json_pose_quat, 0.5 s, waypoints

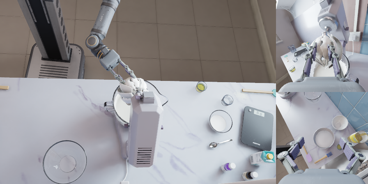R 634 -238 1142, 24 59 -78, 88 -48 -9, 106. L 458 525 1120, 71 70 7, 69 -69 -20, 31. Camera 910 464 2082, -38 10 -92, -4 99 12
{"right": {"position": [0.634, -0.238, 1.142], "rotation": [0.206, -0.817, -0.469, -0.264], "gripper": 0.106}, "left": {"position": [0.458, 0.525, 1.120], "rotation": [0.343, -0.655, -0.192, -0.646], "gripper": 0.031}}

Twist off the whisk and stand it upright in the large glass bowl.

{"right": {"rotation": [0.207, -0.817, -0.469, -0.265]}, "left": {"position": [0.467, 0.502, 1.122], "rotation": [0.217, -0.610, -0.349, -0.677], "gripper": 0.000}}
